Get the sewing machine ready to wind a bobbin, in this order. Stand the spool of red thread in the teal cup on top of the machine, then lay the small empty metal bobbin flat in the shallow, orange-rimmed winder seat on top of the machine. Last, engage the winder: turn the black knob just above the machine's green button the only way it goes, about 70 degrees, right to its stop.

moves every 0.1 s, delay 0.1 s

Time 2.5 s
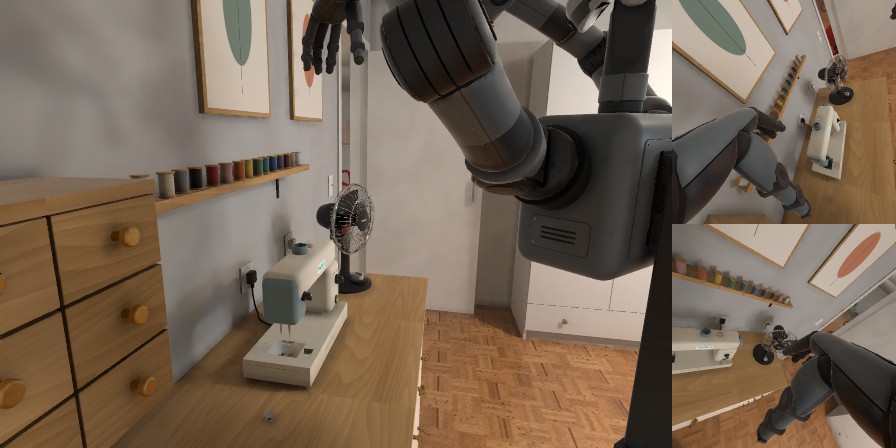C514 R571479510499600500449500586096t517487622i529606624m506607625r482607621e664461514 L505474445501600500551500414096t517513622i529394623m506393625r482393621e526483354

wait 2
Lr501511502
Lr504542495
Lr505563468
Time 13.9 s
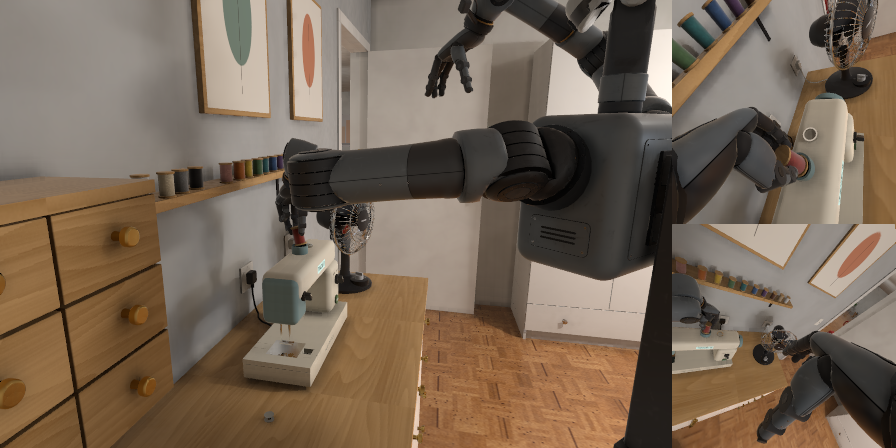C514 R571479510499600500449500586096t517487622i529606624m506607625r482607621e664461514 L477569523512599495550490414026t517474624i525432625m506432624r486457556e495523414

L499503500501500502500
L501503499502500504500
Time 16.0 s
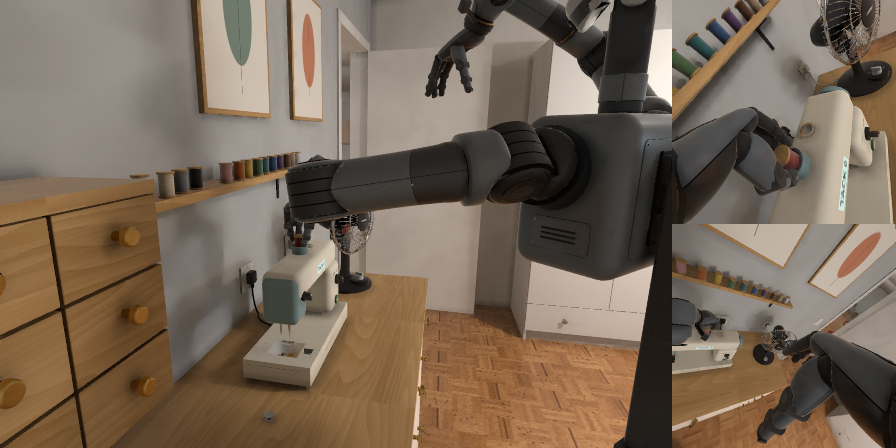C514 R571479510499600500449500586096t517487622i529606624m506607625r482607621e664461514 L479575522491600503550508414037t517480623i526427625m506426625r487458558e495527408

Lr500501505
Lr500501505
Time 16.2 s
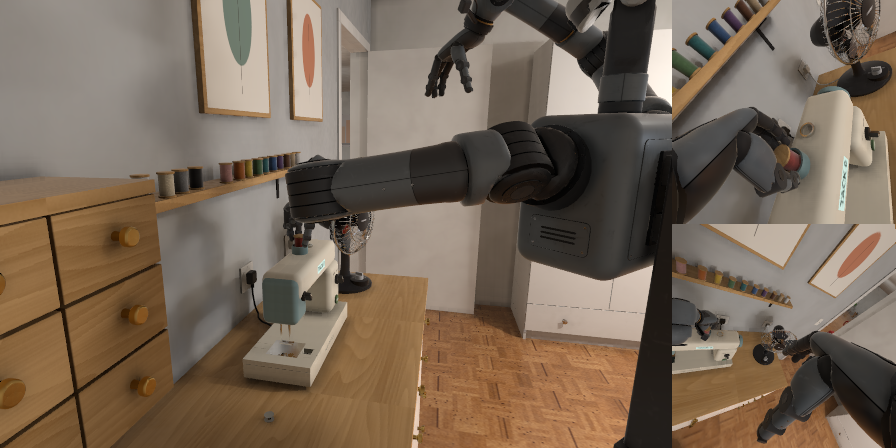C514 R571479510499600500449500586096t517487622i529606624m506607625r482607621e664461514 L479575522491600503550508414041t517482623i526425625m506424625r487458561e495527408

Lr500501504
Lr500501503
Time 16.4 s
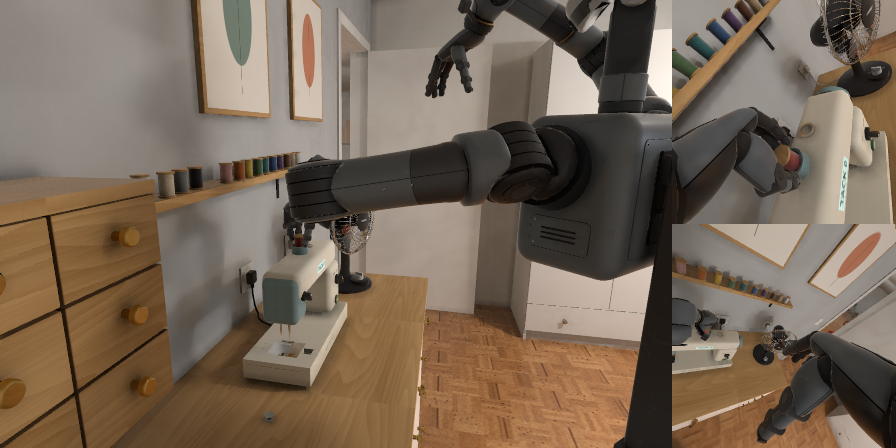C514 R571479510499600500449500586096t517487622i529606624m506607625r482607621e664461514 L479575522491600503550508414041t517482623i526425625m506424625r487459564e495527408

hold
hold
L500488500
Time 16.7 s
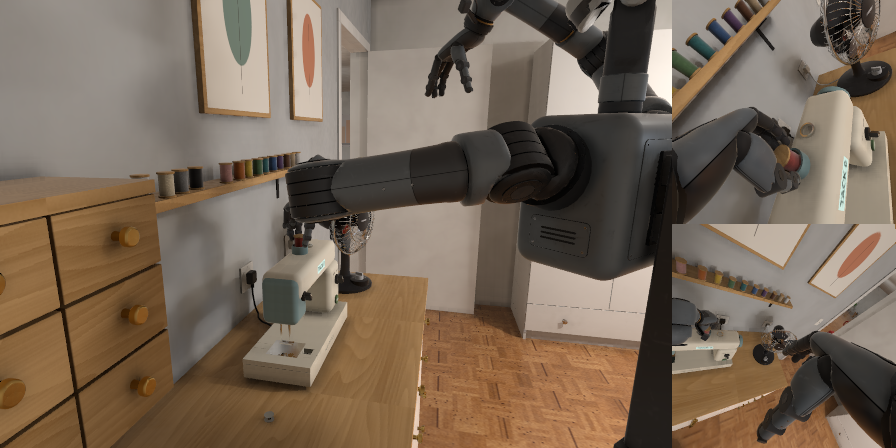C514 R571479510499600500449500586096t517487622i529606624m506607625r482607621e664461514 L479575522491600503550508414041t517482623i526425625m506424625r487460566e495527408

L500475498
L499468489500499500500
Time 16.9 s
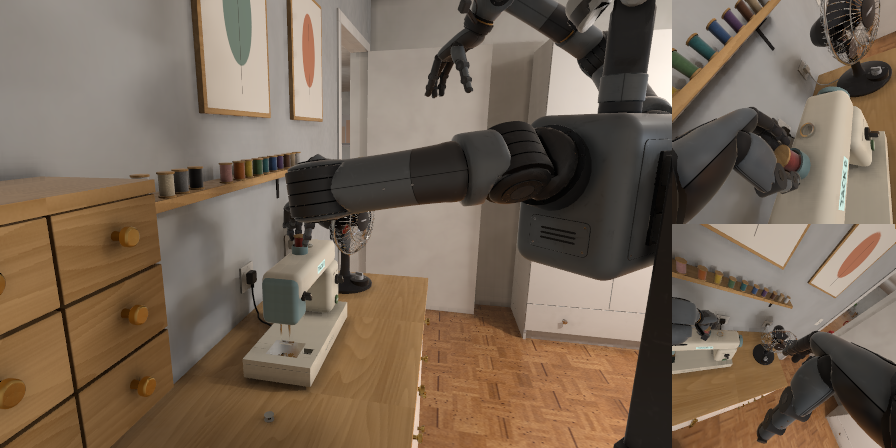C514 R571479510499600500449500586096t517487622i529606624m506607625r482607621e664461514 L479574522491600503550508414041t517482623i526425625m506424625r487460566e495526408

L498470477500497499500e498479480
L495481463500494499500e500477467
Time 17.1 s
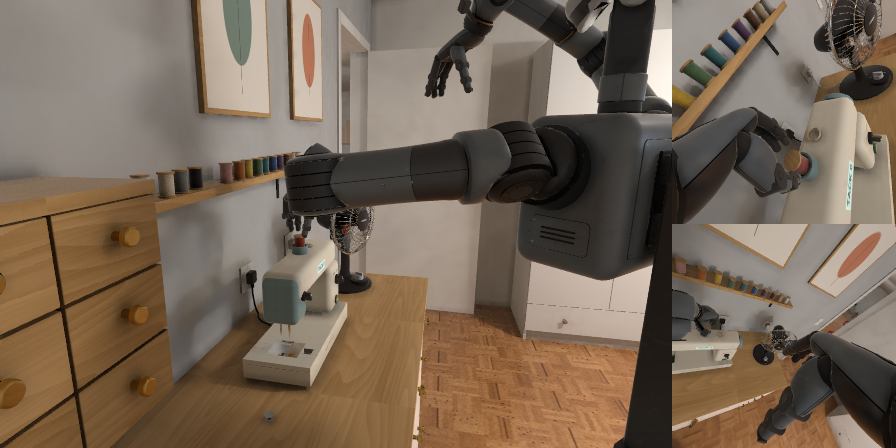C514 R571479510499600500449500586096t517487622i529606624m506607625r482607621e664461514 L479568522491600504550508414041t517482623i526425625m506424625r487460567e495523406

L494494452500492499500e504475458
L493502447500492499500
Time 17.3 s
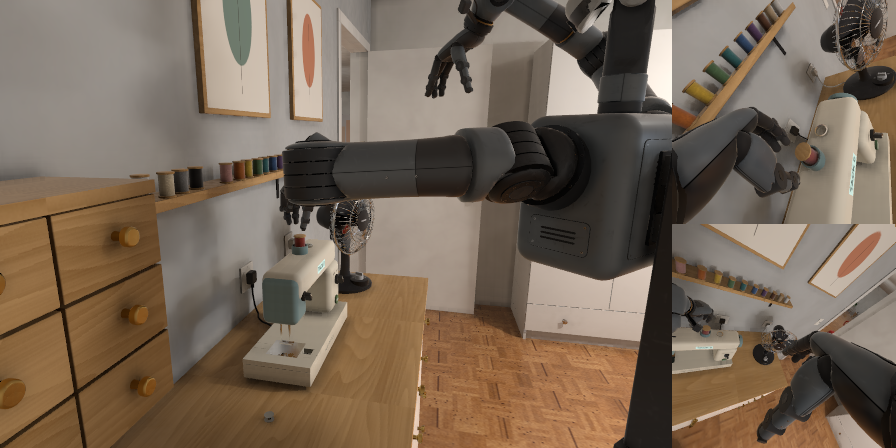C514 R571479510499600499449500586096t517487622i529606624m506607625r482607621e664461514 L478562516491600504553508415041t517482623i526425625m506424625r487460567e495518399

L493502446500492499500
L493502447500491499500
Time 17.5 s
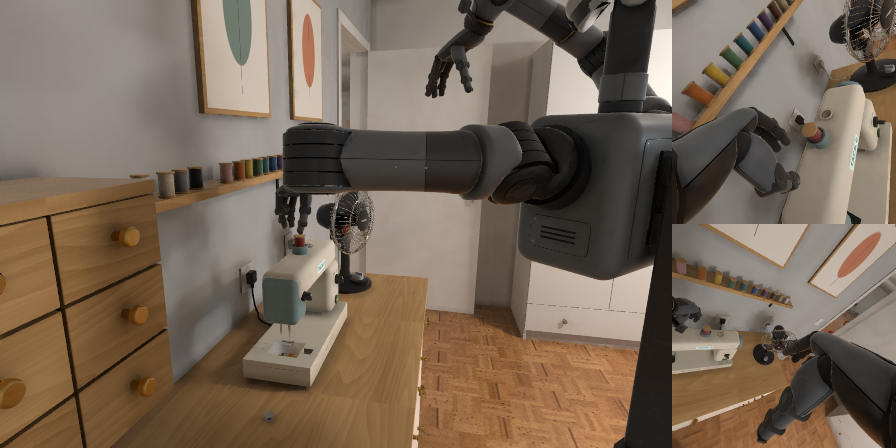C514 R571479510499600500449500586096t517487622i529606624m506607625r482607621e664461514 L476562502491600503559508420041t517482623i526425625m506424625r487460567e496512389

L493501448500491499500
L494502448500492499500
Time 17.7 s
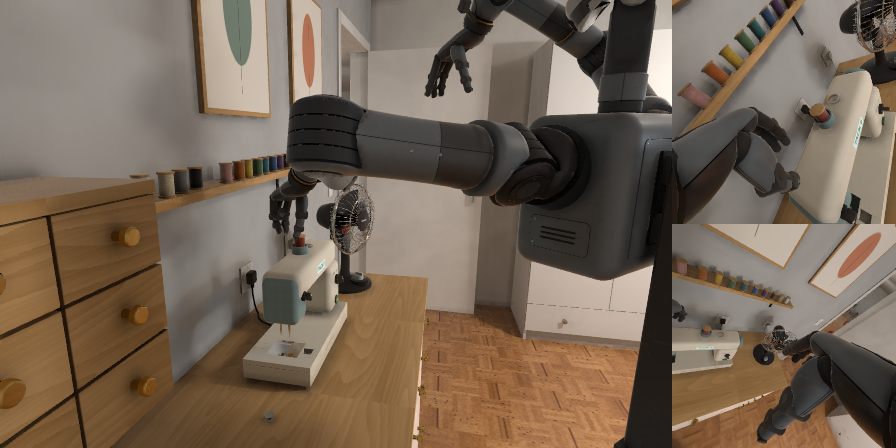C514 R571479510499600500449500586096t517487622i529606624m506607625r482607621e664461514 L474563490492600503564508424041t517482623i526425625m506424625r487460567e500504379

L494502448500492499500
L493504448500491499500
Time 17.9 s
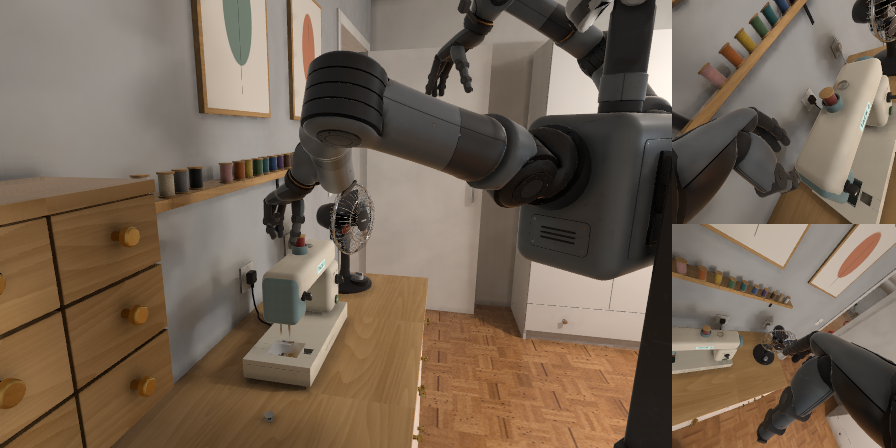C514 R571479510499600500449500586096t517487622i529606624m506607625r482607621e664461514 L473563479492600503569508428041t517482623i526425625m506424625r487460567e506493372

L493507448500491498500
L494516452500492498500
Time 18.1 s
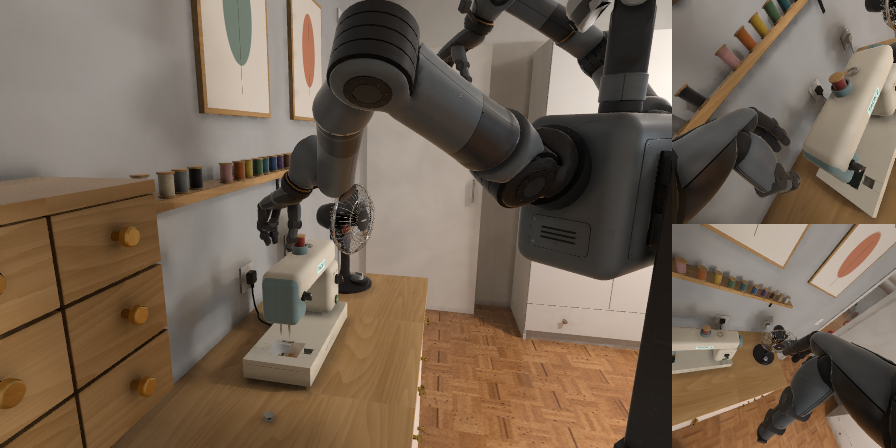C514 R571479510499600500449500586096t517487622i529606624m506607625r482607621e664461514 L472564468492600503574507433041t517482623i526425625m506424625r487460567e514482368

L494527457500492499500
L494538466500491499500
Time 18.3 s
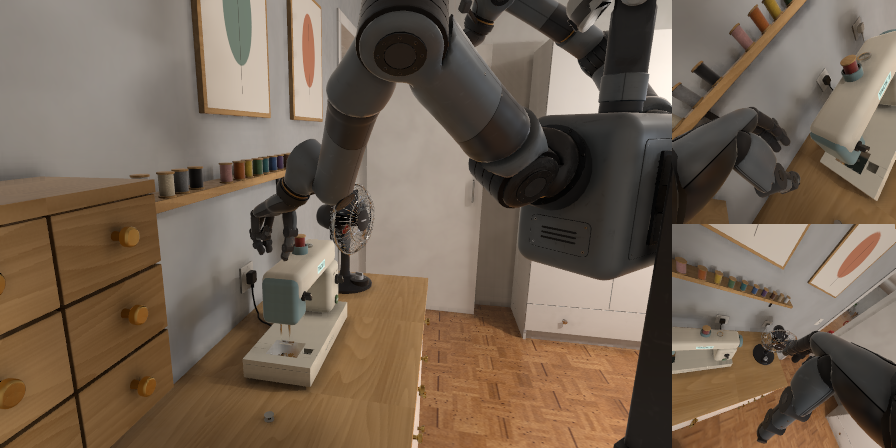C514 R571479510499600500449500586096t517487622i529606624m506607625r482607621e664461514 L471567457494600503578507437041t517482623i526425625m506424625r487460567e521476366

L496545475500491499500
L497550484500492499500
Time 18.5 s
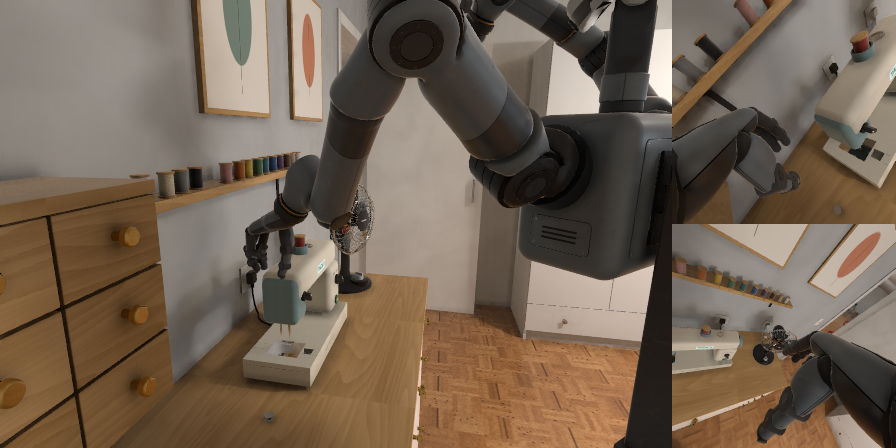C514 R571479510499600500449500586096t517487622i529606624m506607625r482607621e664461514 L469574449494600502582506443041t517482623i526425625m506424625r487460567e521477365

L498552489500492499500
L499552492500491499500
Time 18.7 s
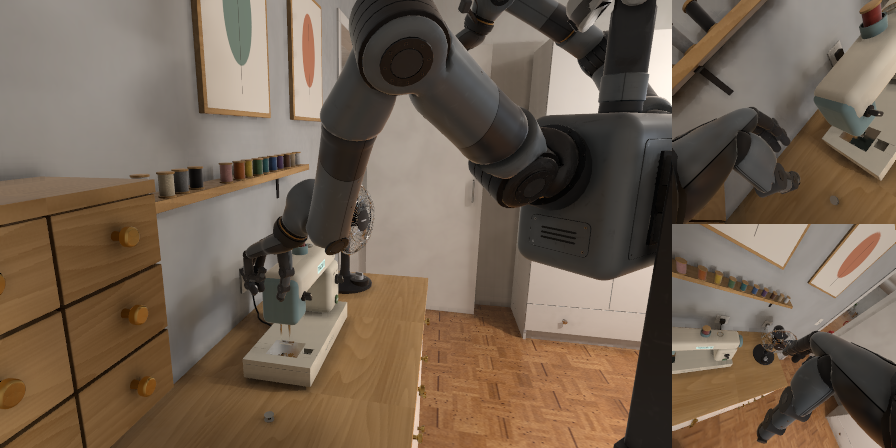C514 R571479510499600500449500586096t517487622i529606624m506607625r482607621e664461514 L469585445495600502585505448041t517482623i526425625m506424625r487460567e517482365

L499552492500491499500
L499552492500492500500
